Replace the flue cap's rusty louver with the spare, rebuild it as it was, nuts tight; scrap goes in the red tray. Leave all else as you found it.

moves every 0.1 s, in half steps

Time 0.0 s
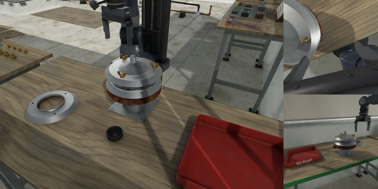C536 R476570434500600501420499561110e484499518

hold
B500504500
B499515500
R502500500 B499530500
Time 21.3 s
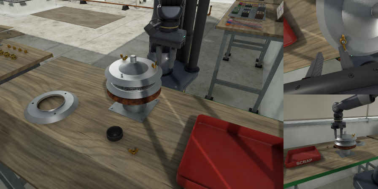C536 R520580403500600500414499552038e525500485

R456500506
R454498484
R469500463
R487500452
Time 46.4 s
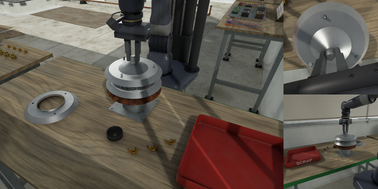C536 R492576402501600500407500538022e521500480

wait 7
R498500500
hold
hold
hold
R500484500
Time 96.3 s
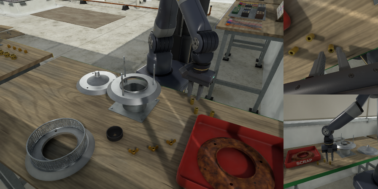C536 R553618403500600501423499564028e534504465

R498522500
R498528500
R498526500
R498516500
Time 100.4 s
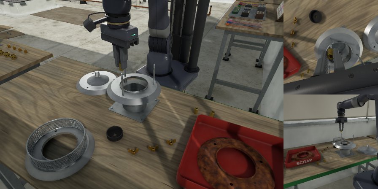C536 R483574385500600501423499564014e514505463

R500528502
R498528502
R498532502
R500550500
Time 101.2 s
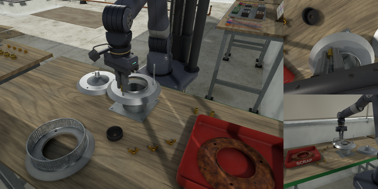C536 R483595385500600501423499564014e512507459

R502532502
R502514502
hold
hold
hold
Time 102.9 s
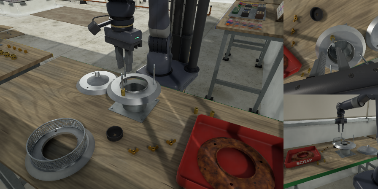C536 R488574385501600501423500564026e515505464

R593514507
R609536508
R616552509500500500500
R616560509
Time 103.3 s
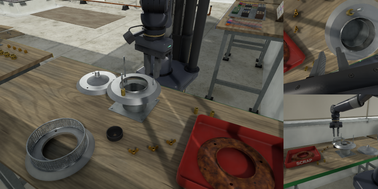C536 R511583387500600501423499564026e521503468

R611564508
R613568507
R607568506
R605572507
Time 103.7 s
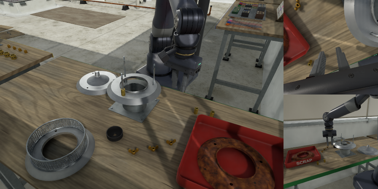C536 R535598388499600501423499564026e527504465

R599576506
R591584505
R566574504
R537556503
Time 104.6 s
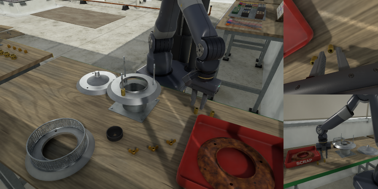C536 R553617389500600501423499564026e535508455

R500512500
R500524500
R498530500
R498526500
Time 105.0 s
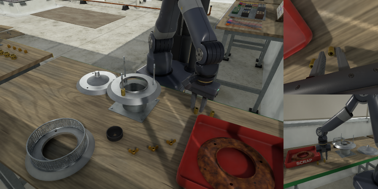C536 R553622389500600501423499564026e536509452

R498516500
hold
R498498502
R498498502500500500485
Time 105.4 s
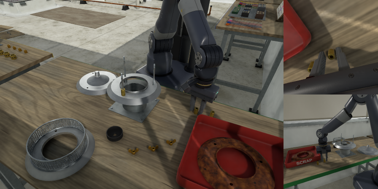C536 R553624389500600501423499564026e536510451

hold
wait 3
R500498502500500500496
hold
hold
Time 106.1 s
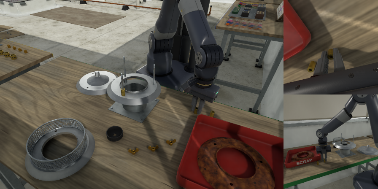C536 R553624389500600501423499564014e536510451

hold
R498484500
R494462503
R485432507
R472410511
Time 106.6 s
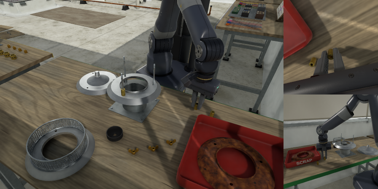C536 R552616389500600501423499564014e535508456

R452400517
R437400522
R425402524
R418410528
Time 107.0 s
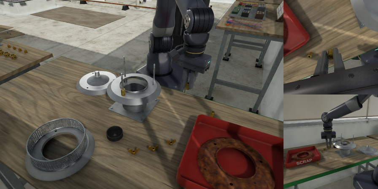C536 R540594393500600501423500564014e528502470

R412416531
R410420531
R414428528
R418438528
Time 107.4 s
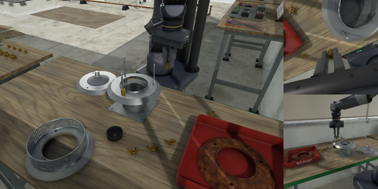C536 R521577399501600501423500564014e524500482

R439456520
R460472514
R481486506
R493496503
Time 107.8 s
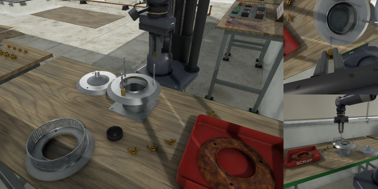C536 R511570402500600501423499564014e524500485

hold
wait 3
R500500500
R500502500
hold
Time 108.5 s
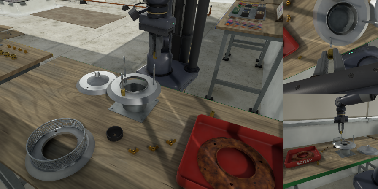C536 R511570402500600501423499564014e524500485

hold
hold
R498512500
R498524500
R500528500
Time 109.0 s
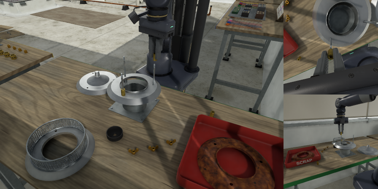C536 R511573402500600501423499564014e524500484

R500528500
R498528500
R498534500
R500552500
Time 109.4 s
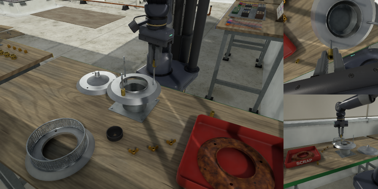C536 R511580402500600501423499564014e523500483

R500566502
R500570500
R500566500
R500548500
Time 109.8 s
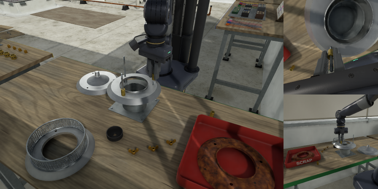C536 R511594402500600502423499564014e523501478

R502532500
R502514500
R500504500
hold
hold
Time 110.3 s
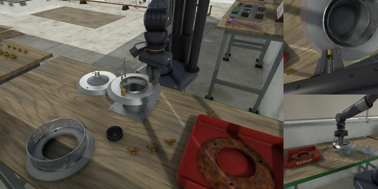C536 R511599402500600502423499564013e523501476

R500500500498500500513
hold
hold
hold
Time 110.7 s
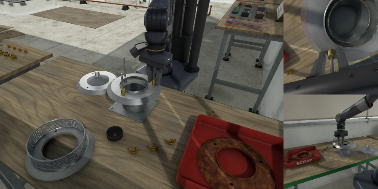C536 R511599402500600501423499564026e523501476

R500490502
R500474502
R498450502
R498422502
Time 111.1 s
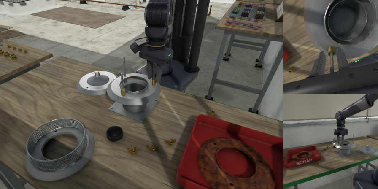C536 R511593402500600501423499564026e523500479

R500410502
R502412502
R515432495
R537468489
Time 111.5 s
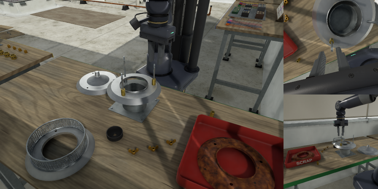C536 R513576402500600500423500564026e524500484

R563506480
R583536474
R592556470
R594566470
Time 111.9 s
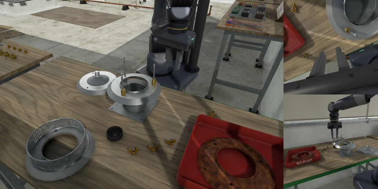C536 R530582396499600501423499564026e526501478

R594570472
R592574472
R588574471
R588576471
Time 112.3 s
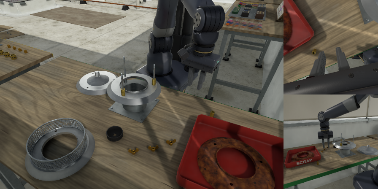C536 R550597390499600501423498564026e532504465

R583576474
R575578478
R557568481
R533550490
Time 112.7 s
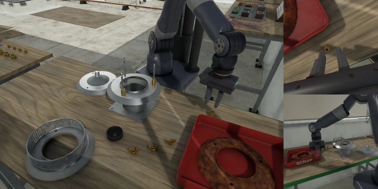C536 R566614385499600501423498564026e541510452

R511528496
hold
R500502502
hold
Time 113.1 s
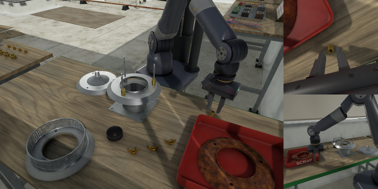C536 R568617384499600501423499564026e542512450

hold
R498510500
R498524500
R498530500
R500526500
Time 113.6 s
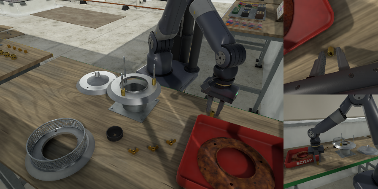C536 R567622384499600501423499564026e543513448

R500514500
hold
R498500502
R498500502500500500485
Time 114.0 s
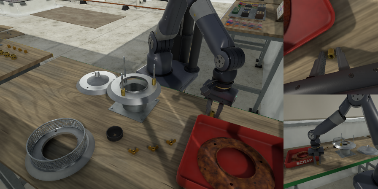C536 R568624384499600501423499564026e543514447

hold
hold
hold
hold
R500498500500500500496
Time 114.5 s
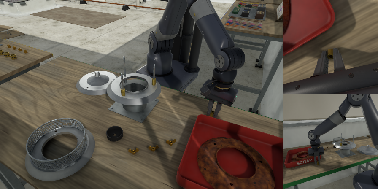C536 R568624384499600501423499564014e543514447

hold
hold
R498498502
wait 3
R498498502
hold
hold
R498498500
hold
R498488502
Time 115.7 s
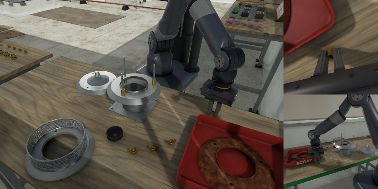C536 R567623384499600501423499564014e543514447

R498472502
R494444503
R489410506
R474388513
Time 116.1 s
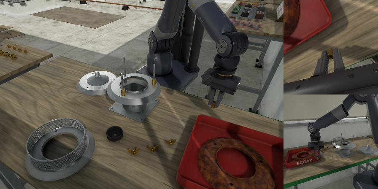C536 R566609384499600501423499564014e540510453

R453384521
R432394529
R417404534
R406420540
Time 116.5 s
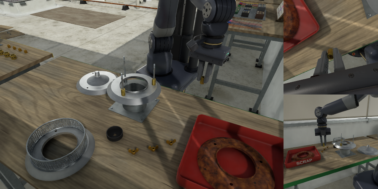C536 R551586391500600500423500564014e532503467

R396436544
R390448545
R387458548
R381466549
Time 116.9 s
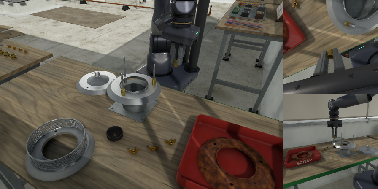C536 R527576400500600501423500564014e526500482

R379474549
R377478550
R377484550
R381490549
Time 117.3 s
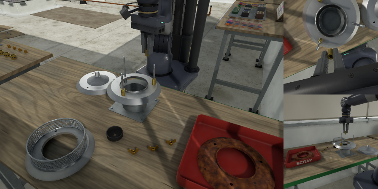C536 R501571411501600501423500564014e525499491

R383492547
R403494539
R430498527
R460502516
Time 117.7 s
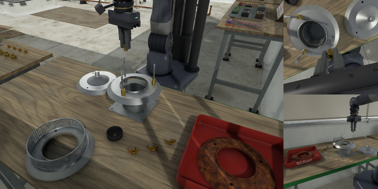C536 R484570418500600501423500564014e524499492

R485502505
R496500501
hold
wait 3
R500502500
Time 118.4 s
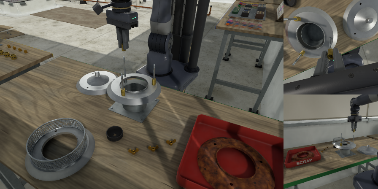C536 R483570418500600501423499564014e524499491

hold
hold
hold
R500512500
R500526500
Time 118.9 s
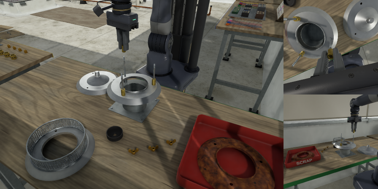C536 R483572418500600501423499564014e524499491

R500530500
R498526500
R498528500
R500534500
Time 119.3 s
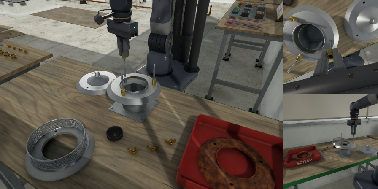C536 R483579418500600501423499564014e523499490

R500550502
R500566500
R500572500
R500568500
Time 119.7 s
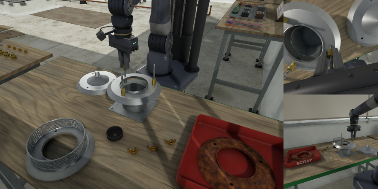C536 R483593418500600501423499564014e521500486

R500548500
R500532500
R500514500
hold
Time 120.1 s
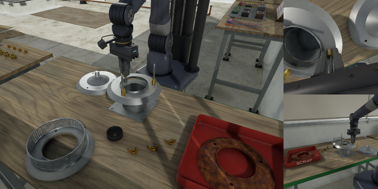C536 R483599418500600501423499564014e520500483

hold
R500500500500500498513
hold
hold
hold
